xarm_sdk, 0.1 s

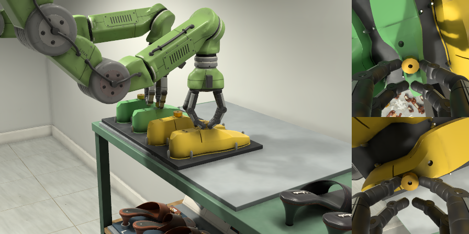R 560 -197 107, -3 -6 -100, 90 -43 -1, 24, tips 18 -20 147, 18 20 147, -18 10 144, -18 -10 144. L 555 61 107, -7 3 -100, -34 -94 0, 24, tips 18 20 147, 18 -20 147, -18 -9 143, -18 9 143. Base. Camera -124 -1114 474, 52 80 -29, 84 -54 0
right.set_servo_cartesian([560.4, -197.0, 106.8, -179.7, 3.8, 64.8])
right.set_gripper_position(161)
right.move_thumb(18.3, -20.1, 146.9)
right.move_index(18.4, 19.9, 146.9)
right.move_middle(-18.4, 9.5, 143.5)
right.move_ring(-18.4, -9.8, 143.6)
left.set_servo_cartesian([555.2, 61.0, 107.3, -179.9, 4.2, -19.8])
left.set_gripper_position(162)
left.move_thumb(18.4, 19.6, 147.1)
left.move_index(18.4, -20.5, 147.3)
left.move_middle(-18.4, -9.2, 143.3)
left.move_ring(-18.4, 8.6, 143.2)
base.move(0.0, 0.0, 0.0)

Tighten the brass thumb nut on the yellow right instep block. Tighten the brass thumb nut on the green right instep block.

right.set_servo_cartesian([567.8, -199.2, 106.5, -179.6, 3.8, 90.8])
right.set_gripper_position(188)
right.move_thumb(18.3, -22.1, 145.9)
right.move_index(18.4, 22.9, 145.9)
right.move_middle(-18.4, 13.5, 143.5)
right.move_ring(-18.4, -13.8, 143.6)
left.set_servo_cartesian([554.7, 53.2, 106.5, -179.9, 4.3, 6.2])
left.set_gripper_position(194)
left.move_thumb(18.4, 22.6, 146.1)
left.move_index(18.4, -23.5, 146.3)
left.move_middle(-18.4, -11.9, 143.7)
left.move_ring(-18.4, 12.6, 143.2)
base.move(0.2, 0.0, 0.0)
